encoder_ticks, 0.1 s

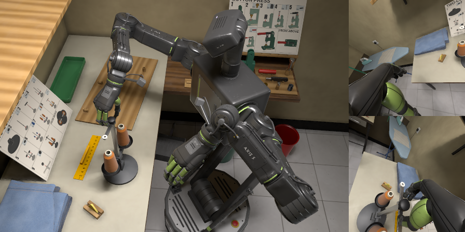R joints 111 46 -89 116 84 -71 45, 457 -104 356, 1 -1 -100, 88 48 0, 42, tips 15 18 124, 24 75 125, 6 76 125, -10 40 66, -21 40 59. L joints 124 70 -74 129 98 -101 60, 342 258 447, 0 -1 -100, -100 0 0, 96, tips 15 12 123, 21 -106 124, 4 -106 125, -13 -107 122, -28 -104 102. Torso joints 465. Base. Camera 633 724 1311, -31 -58 -75, -89 45 2
3308,2576,1030,3371,3001,1246,2559,42,15,18,124,24,75,125,6,76,125,-10,40,66,-21,40,59,3458,2845,1209,3515,3163,901,2728,96,15,12,123,21,-106,124,4,-106,125,-13,-107,122,-28,-104,102,465,0,0,2048

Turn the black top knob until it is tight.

3308,2579,1031,3374,3001,1245,2559,43,15,18,124,24,75,125,6,76,125,-10,40,66,-21,40,59,3458,2845,1209,3515,3163,901,2729,96,15,12,123,21,-106,124,4,-106,125,-13,-107,122,-28,-104,102,465,0,0,2048
